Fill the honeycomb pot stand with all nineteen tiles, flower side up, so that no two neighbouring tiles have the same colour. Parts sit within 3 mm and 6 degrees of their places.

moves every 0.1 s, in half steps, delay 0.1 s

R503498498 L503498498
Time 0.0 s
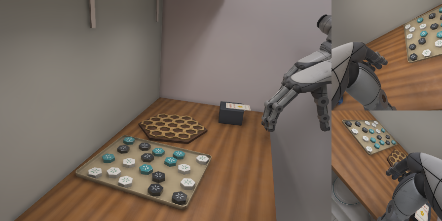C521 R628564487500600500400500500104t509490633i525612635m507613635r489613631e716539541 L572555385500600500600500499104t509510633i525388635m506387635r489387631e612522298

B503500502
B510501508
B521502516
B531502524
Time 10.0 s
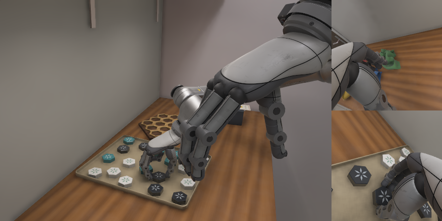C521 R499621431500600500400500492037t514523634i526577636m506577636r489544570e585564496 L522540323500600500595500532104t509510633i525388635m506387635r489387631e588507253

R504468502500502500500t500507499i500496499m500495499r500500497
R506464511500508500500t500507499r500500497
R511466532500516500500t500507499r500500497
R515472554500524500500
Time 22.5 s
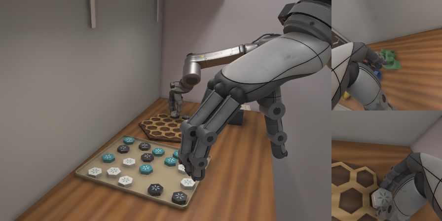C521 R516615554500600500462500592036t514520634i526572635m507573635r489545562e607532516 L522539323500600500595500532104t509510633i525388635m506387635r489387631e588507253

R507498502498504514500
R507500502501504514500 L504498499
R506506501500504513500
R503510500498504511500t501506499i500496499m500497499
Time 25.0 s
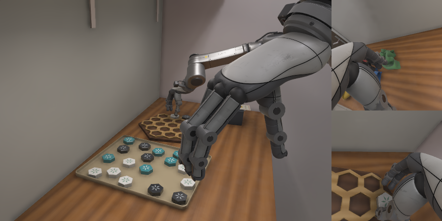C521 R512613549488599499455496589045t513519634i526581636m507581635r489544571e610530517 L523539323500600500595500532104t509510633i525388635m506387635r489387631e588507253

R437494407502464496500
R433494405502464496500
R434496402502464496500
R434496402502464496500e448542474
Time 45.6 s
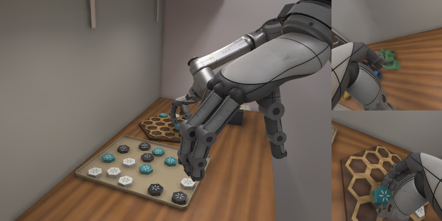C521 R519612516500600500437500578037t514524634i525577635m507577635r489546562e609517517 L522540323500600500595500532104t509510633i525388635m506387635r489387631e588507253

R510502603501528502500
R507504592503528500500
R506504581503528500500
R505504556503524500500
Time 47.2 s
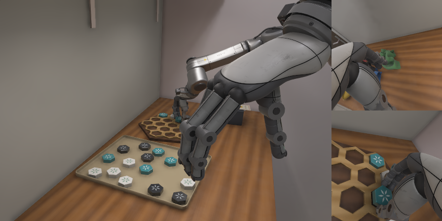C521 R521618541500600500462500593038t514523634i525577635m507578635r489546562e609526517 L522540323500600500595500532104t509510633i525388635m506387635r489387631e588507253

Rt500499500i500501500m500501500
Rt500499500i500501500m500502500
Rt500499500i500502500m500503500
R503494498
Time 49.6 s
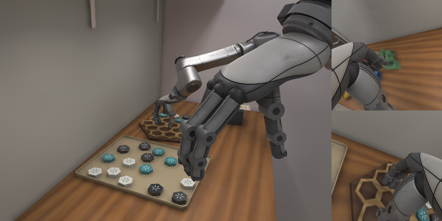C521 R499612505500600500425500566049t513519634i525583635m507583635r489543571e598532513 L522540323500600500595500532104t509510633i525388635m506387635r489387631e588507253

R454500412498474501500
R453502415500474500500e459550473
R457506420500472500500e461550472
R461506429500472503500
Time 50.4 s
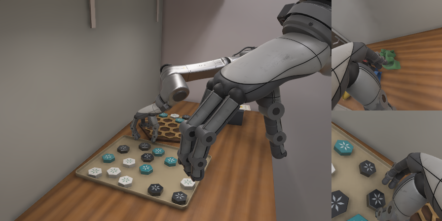C521 R485615480500600500408500539049t513518634i525583635m507583635r489543571e586544506 L522540323500600500595500532104t509510633i525388635m506387635r489387631e588507253

hold
hold
R503512500
R503524500
R504528499
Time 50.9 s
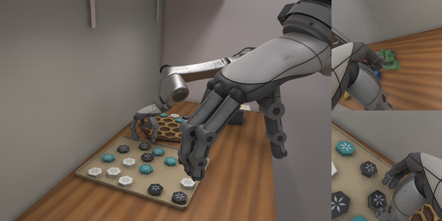C521 R484617480500600500408500539049t513518634i525583635m507583635r489543571e586546505 L523540323500600500595500532104t509510633i525388635m506387635r489387631e588507253

R503520498t500502500i500499500m500499500
R503514500t501506500i500495500m500496500
R503506500
Rt501505500i500495500m500496500
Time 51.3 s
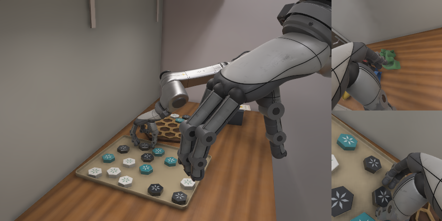C521 R484622480500600500408500539042t514522634i525580635m507581635r489543571e586548504 L522540323500600500595500532104t509510633i525388635m506387635r489387631e588507253

R503498498t501504500i500495500m500496500
Rt500499500i500501500m500496500
Rt500501500i500499500m499500500
R502496499t501507499i500497500m500499500r500500498
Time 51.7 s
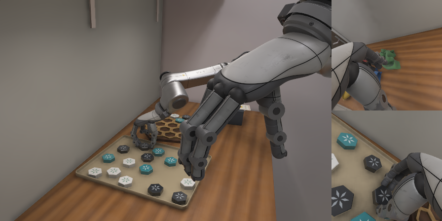C521 R485622480500600500408500539039t514523634i526578635m507578635r489543571e586548504 L522540323500600500595500532104t509510633i525388635m506387635r489387631e588507253

R502488499t501509498i500496499r500500497
R503478500t501508498i500496499m500497499r500500497
R505468504500502500500t500507499i499495499m500496499r500500497
R508464511500508500500t500507499r500500497
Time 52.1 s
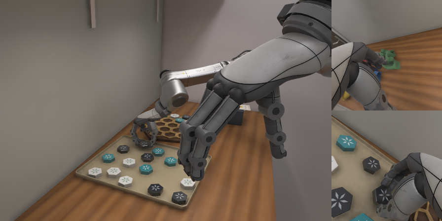C521 R485619480500600500408500539037t514525634i526578635m507578635r489543568e586546505 L522540323500600500595500532104t509510633i525388635m506387635r489387631e588507253

R513464530501518502500t500507499r500500497
R521472551500526500500t500508499r500501497e513484510
R528480577500530500500e521484514
R537490595500532500500
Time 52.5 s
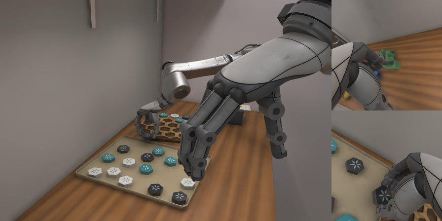C521 R488613490500600500416500554037t514525634i525577635m507578635r489544564e590541508 L522539323500600500595500532104t509510633i525388635m506387635r489387631e588507253

R540494605502532499500t500508498r500501498
R541494607502532499500
R541496607500532500500
R542496609501532502500
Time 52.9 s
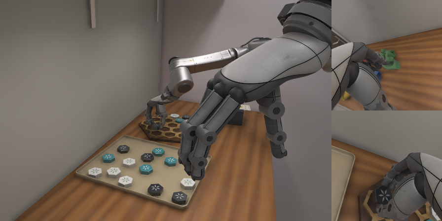C521 R496613513500600499430500572037t514525634i525577635m507578635r489545562e596534512 L522540323500600500595500531104t509510633i525388635m506387635r489387631e588507253

R541500607502532499500e519492508
R539500604502532499500e514502505
R536504591502532499500t500507499r500501500e508512501
R531504577503532500500e502510499
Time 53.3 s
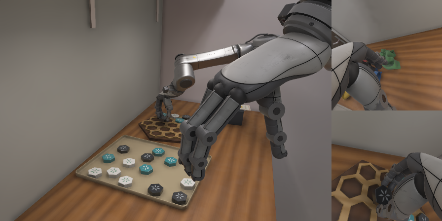C521 R504613534500600499449501586037t514525634i525577635m507578635r489545562e600532514 L522539323500600500595500532104t509510633i525388635m506387635r489387631e588507253

R521506554501526502500
R515504534501520502500
R508500514
hold
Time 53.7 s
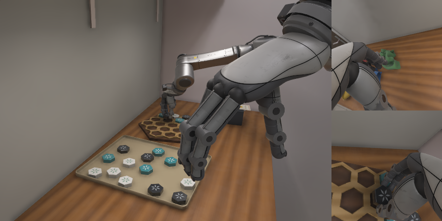C521 R507615543499600500462500592037t514524634i525577635m507578635r489546562e600533514 L522540323500600500595500532104t509510633i525388635m506387635r489387631e588507253

R503498498502500499500t500508499
hold
hold
R504504499500502500500t500508499
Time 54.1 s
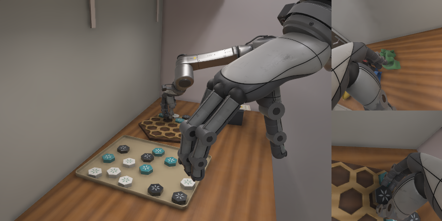C521 R507615542500600500462500593037t514525634i525577635m507578635r489546562e600534514 L522540323500600500595500532104t509510633i525388635m506387635r489387631e588507253

R504512499500504500500t500506499i500497499
R504516499t500502500i500499500m500499500
R504512499t500499500i500501500m500501500
R502506499
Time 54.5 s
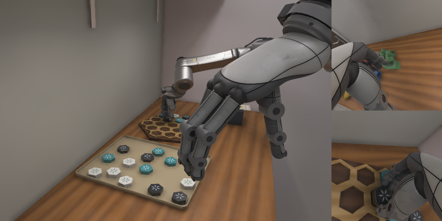C521 R507618543500600500464500593038t514524634i526578636m507578635r489546562e599536513 L522540323500600500595500532104t509510633i525388635m506387635r489387631e588507253

R502500499t500499500i500501500m500501500
Ri500501500m500502500
R504496499t500498500i500503500m500503500
R504494499i500502500m500504500
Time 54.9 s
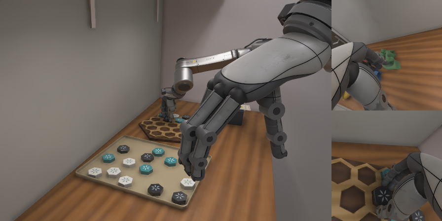C521 R507619543500600500464500593041t514522634i526580635m507579635r489546562e599536513 L522540323500600500595500532104t509510633i525388635m506387635r489387631e588507253

R502492499
R502492499m500503500
hold
Rm500500501
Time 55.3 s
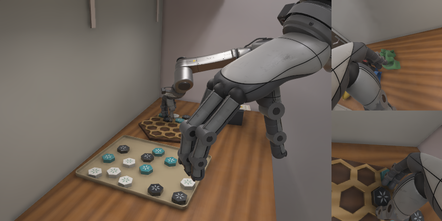C521 R507618543500600500464500593044t514521634i526581635m507582635r489546562e599536513 L522540323500600500595500531104t509510633i525388635m506387635r489387631e588507253

Rm500499500
Rm500499500
R504492499m500499500r500499502
R503486498t500498500i500502500m500501500r500498505
R501478494t500497500i500503500m500502500r500498507
R498476487500498500500i500502500
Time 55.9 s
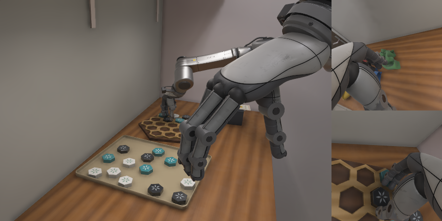C521 R507616542500600500464500593046t514520634i526582635m507582635r489544566e599534514 L522540323500600500595500532104t509510633i525388635m506387635r489387631e588507253

R491478469500494500500r500500504
R485482446500494500500r500500502
R476486423500494500500
R468490404500492500500e471526485
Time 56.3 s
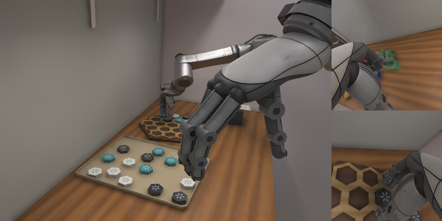C521 R504613535500600500461500592049t513518634i526583635m507584635r489544571e597533513 L523540323500600500595500532104t509510633i525388635m506387635r489387631e588507253

R466496395500492500500r500500501
R464496397500492500500
R467496397498492501500
R467498397498492501500
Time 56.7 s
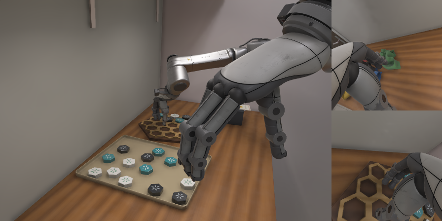C521 R496612514500600501455499590049t513518634i526583635m507584635r489544571e590538509 L522540323500600500595500532104t509510633i525388635m506387635r489387631e588507253

R467498397500494500500
R466498395500494500500e450544460
R464496397500492500500e450542457
R466498398499492498500e447538453
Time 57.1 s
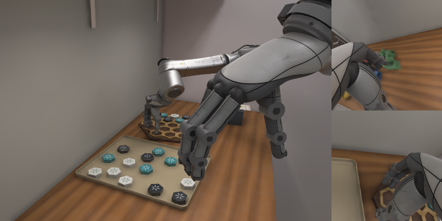C521 R489612492500600501451499587049t513518634i526583635m507584635r489544572e581546502 L522540323500600500595500532104t509510633i525388635m506387635r489387631e588507253

R467496397500492500500e443534448
R467498397498492501500e446534445
R467500397498492501500e445532441
R467502400500494500500
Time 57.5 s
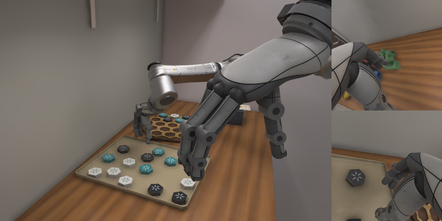C521 R481612471500600500446500584049t513518634i526583635m507584635r489544572e570552492 L522540323500600500595500532104t509510633i525388635m506387635r489387631e588507253

R470504407500492500500e447510443
R475506421500492500500e453502451
R483508445498494501500
R491508464498494501500
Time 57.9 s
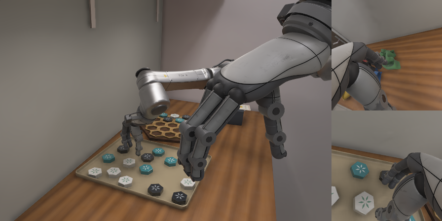C521 R474614453501600500442500581049t513518634i526583635m507584635r489544572e561554482 L522540323500600500595500532104t509510633i525388635m506387635r489387631e588507253

R496502485
R501500494
hold
hold
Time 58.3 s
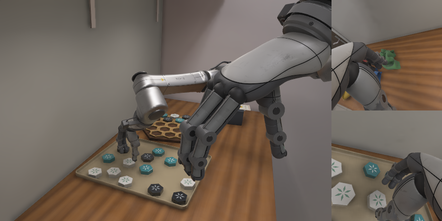C521 R473615450500600500440500580049t513518634i526583635m507584635r489544572e560554481 L523539323500600500595500532104t509510633i525388635m506387635r489387631e588507253

R503512498
R504524499
R504528499
R503520500t500503500i500498500m500498500e496504491
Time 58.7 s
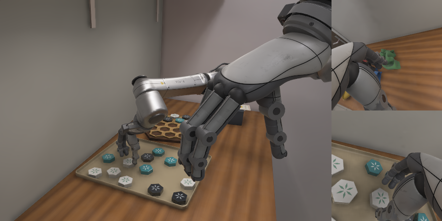C521 R473620450500600500440500580049t513518634i526583635m507584635r489544572e561556480 L522540323500600500595500532104t509510633i525388635m506387635r489387631e588507253

R504514499t501506500i500495500m500495500e494500492
Ri500495500m500495500
R503500498t501505500i500495500m500495500
Rt501505500i500495500m500495500
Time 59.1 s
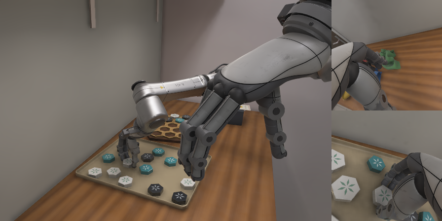C521 R473622450500600500440500580038t514523635i526578636m507578635r489544572e560556480 L522540323500600500595500532104t509510633i525388635m506387635r489387631e588507253

R502498499t500500499i500499500m500498500
Rt500505499i500498499m500499499r500500499
R502496499t501509498i499497499m500498499r500500497
R502488499t501509498
R503476500t500508499r500500497
R505466504501502502500t500507499i500496499m500496499r500500497
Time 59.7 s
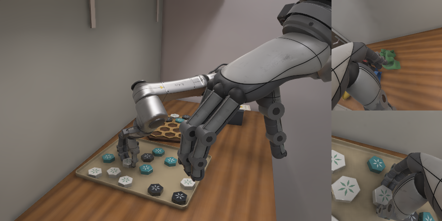C521 R473621450500600500440500580037t514525634i525577635m507578635r489544569e560555480 L522540323500600500595500532104t509510633i525388635m506387635r489387631e588507253

R506462511t500506499r500500497
R509466531500504500500t500507499r500500497
R513472553500506500500
R519482578500508500500t500507499r500501497
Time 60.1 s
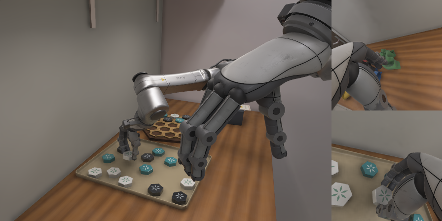C521 R474614455500600500442500582037t514524634i526577635m507577635r489544565e562550485 L522540323500600500595500531104t509510633i525388635m506387635r489387631e588507253

R522490596500508500500e535482543
R523492603500506500500e538482544
R523496603500506500500e539480541
R523496603500506500500e535478536
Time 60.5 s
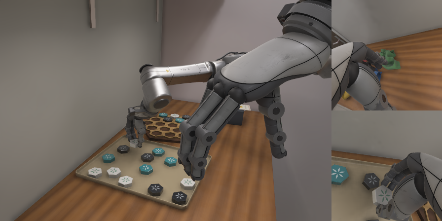C521 R478613474500600500446500584037t514524634i526577635m507577635r489545562e571546495 L522540324500600500595500531104t509510633i525388635m506387635r489387631e588507253

R524496602500508500500e531480531
R524496602502508499500
R523496600500506500500
R523496603501506502500
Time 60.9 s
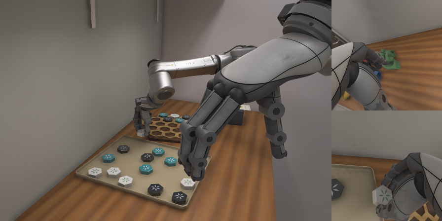C521 R483613496500600500451500587037t514524634i526577635m507577635r489545562e578540502 L522540323500600500595500532104t509510633i525388635m506387635r489387631e588507253

R523498603501508502500
R524496602501508502500
R524496602500506500500
R524498602500506500500e517502510
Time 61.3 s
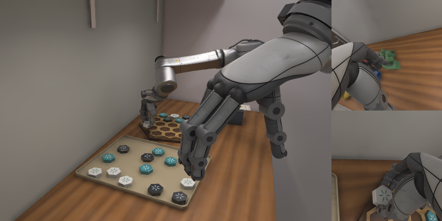C521 R487613517500600500455500589037t514524634i526577635m507577635r489545562e584536506 L522540323500600500595500531104t509510633i525388635m506387635r489387631e588507253

R523500600501508502500
R522504591501508502500
R519504578503506500500
R515506556502506499500
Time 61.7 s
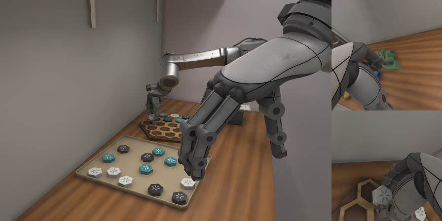C521 R491614538500600500459500591037t514524634i526577635m507577635r489545562e586536507 L523539323500600500595500531104t509510633i525388635m506387635r489387631e588507253

R511506534
R506502515501504502500
hold
hold
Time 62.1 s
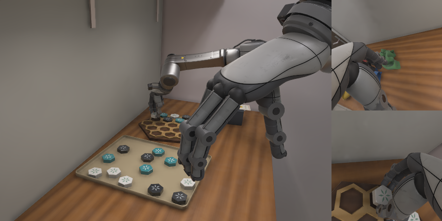C521 R493615545500600500462500593037t514524634i526577635m507577635r489545562e586537507 L522540323500600500595500532104t509510633i525388635m506387635r489387631e588507253

hold
R504504499
R504512499t500506499i500498500m500498499r500501499
R504514499t500502500i500499500m500499500r500501500
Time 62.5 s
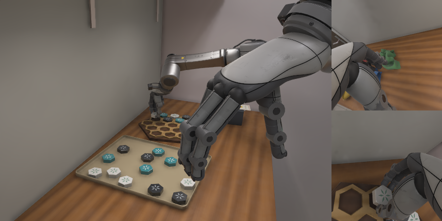C521 R493616545500600500462500593037t514524634i526577635m507577635r489545562e586538507 L522540323500600500595500532104t509510633i525388635m506387635r489387631e588507253

R503510498t500499500i500501500m500501500r500499500
R503506498r500499501
R503502498t500499500i500501500m500501500
Rt500499500i500501500m500501500
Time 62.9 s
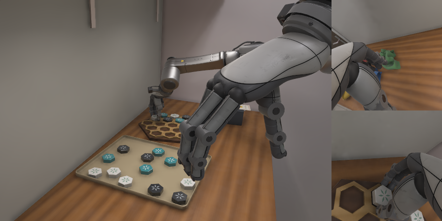C521 R493619545500600500462500593040t514523634i526578635m507579635r489545563e586539506 L522540323500600500595500532104t509510633i525388635m506387635r489387631e588507253

Rt500498500i500502500m500502500
R503494498r500500501
R503492498r500499505
Rr500499506
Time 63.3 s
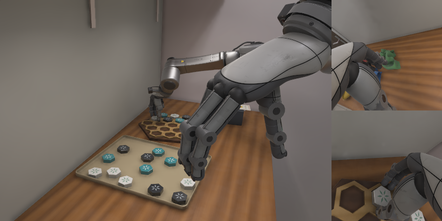C521 R493618545500600500462500593043t514521634i526580635m507580635r489544564e586539507 L522540323500600500595500532104t509510633i525388635m506387635r489387631e588507253

R504494499r500499506
hold
Rr500500502
hold
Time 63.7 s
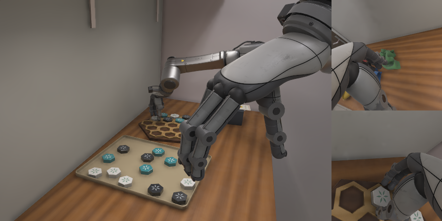C521 R493618545500600500462500593043t514521634i526580635m507581635r489543571e586539507 L522540323500600500595500532104t509510633i525388635m506387635r489387631e588507253

Re499520496
Re501534494
R503498498e504544492
Re504546489
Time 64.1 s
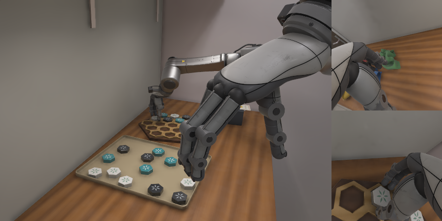C521 R493618544500600500462500593043t514521634i526580635m507581635r489543571e587544506 L522540323500600500595500532104t509510633i525388635m506387635r489387631e588507253

Re503546488
Re500540487
hold
hold
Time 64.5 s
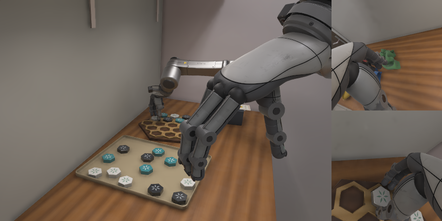C521 R493618544500600500462500593043t514521634i526580635m507581635r489543571e589551505 L522540323500600500595500532104t509510633i525388635m506387635r489387631e588507253

R503496500
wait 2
R502490499
R503484498t500499500i500502500m500502500
R502478493500498500500t500498500i500503500m500503500
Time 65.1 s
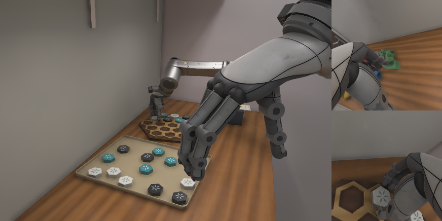C521 R493617545500600500462500593044t514521634i526580635m507581635r489543571e589550505 L522540323500600500595500532104t509510633i525388635m506387635r489387631e588507253

R505476486500494500500t500498500
R506478465500486500500
R508482444500480500500t500499500e523500510
R508486418500476500500e524506509
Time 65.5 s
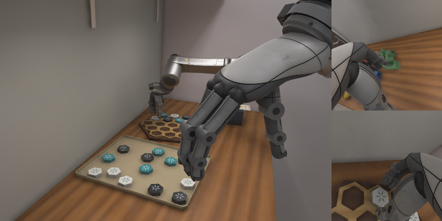C521 R494613540500600501456499590048t513519634i526583635m507584635r489543571e593548508 L522540323500600500595500532104t509510633i525388635m506387635r489387631e588507253

R508492401498476501500
R509496393497478500500
R511496392499478498500
R509496393499476498500e503510498
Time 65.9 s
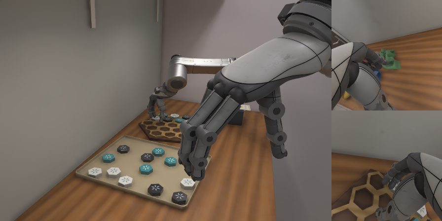C521 R495612520500600501442499582049t513519634i526583635m507584635r489543571e597548510 L523540323500600500595500532104t509510633i525388635m506387635r489387631e588507253

R509498393499476498500e498516494
R509498393497476500500e494516492
R509498393498478501500e490516490
R511500392498478501500e486518488
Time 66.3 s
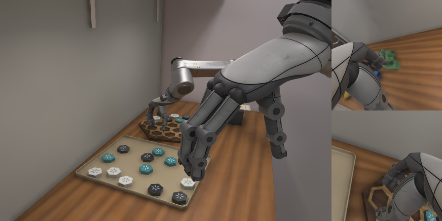C521 R496612498500600501429499571049t513519634i526583635m507584635r489543571e597550509 L522540323500600500595500532104t509510633i525388635m506387635r489387631e588507253

R509504393499476498500e481522484
R509506403499476498500e480522483
R507506417499478498500e484520485
R507508440497480500500
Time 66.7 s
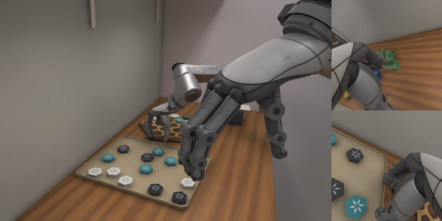C521 R497614477500600501419499558049t513519634i526583635m507584635r489543571e594554506 L522540323500600500595500532104t509510633i525388635m506387635r489387631e588507253

R505508461498482501500
R504504482
R504500495500496500500
hold
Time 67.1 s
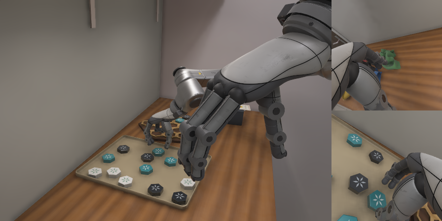C521 R498615470500600500413499550049t513519634i526583635m507584635r489543571e594555506 L522540323500600500595500532104t509510633i525388635m506387635r489387631e588507253

hold
R503512500
R503524500
R503528500
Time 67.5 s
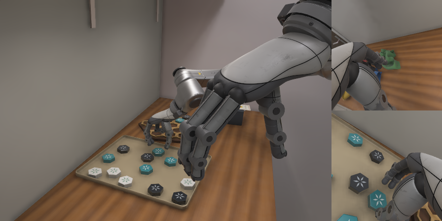C521 R498617470500600500413500549049t513519634i526583635m507584635r489543571e594556505 L522540323500600500595500532104t509510633i525388635m506387635r489387631e588507253

R502520499t500502500i500498500m500498500
R502512499t501505500i500495500m500495500
R503506498t501505500
Rt501505500i500495500m500495500
